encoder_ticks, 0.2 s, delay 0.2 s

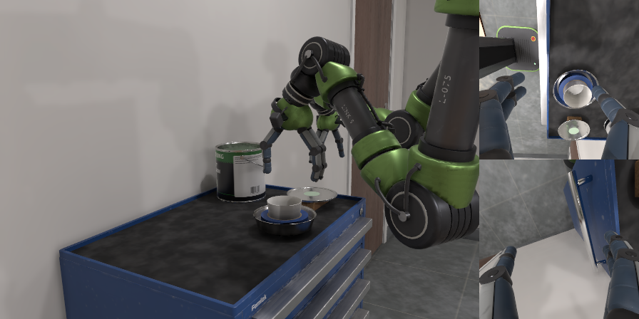R joints 21 26 87 -40 -105 -110, 554 -471 94, -2 3 -100, 25 97 3, 126, tips 0 -75 146, 12 74 147, -12 74 147. L joints -31 3 134 -18 -100 -161, 427 57 172, 0 0 -100, 100 -3 0, 100, tips 0 59 145, 12 -58 146, -12 -58 147. Torso joints 761. Camera 29 854 382, 54 -82 -20, -84 -55 -3
2285,2343,3037,1592,852,795,126,0,-75,146,12,74,147,-12,74,147,1701,2080,3578,1840,909,219,100,0,59,145,12,-58,146,-12,-58,147,761

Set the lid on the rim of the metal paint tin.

2197,2242,3193,1640,887,659,126,0,-75,146,12,74,147,-12,74,147,1701,2081,3580,1839,903,216,100,0,59,145,12,-58,147,-12,-58,147,761
